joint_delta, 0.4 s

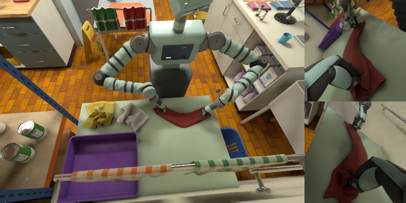R joints 48 63 -62 134 62 -65 51, 363 -112 861, 0 0 -100, 62 79 -1, 0, tips 13 37 102, 14 48 105, 3 46 103. L joints 47 73 -56 118 -109 51 146, 410 188 861, -1 0 -100, -34 94 0, 0, tips 10 -39 102, 18 -47 105, 3 -48 105. Torso joints 242. Base. Camera 790 -212 1716, -50 5 -86, 8 100 1

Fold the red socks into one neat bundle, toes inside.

R492509501509495504500517t500485502i504507500m500509502 L492511504505509496492516t504517504i500493501m501494501 B500500500
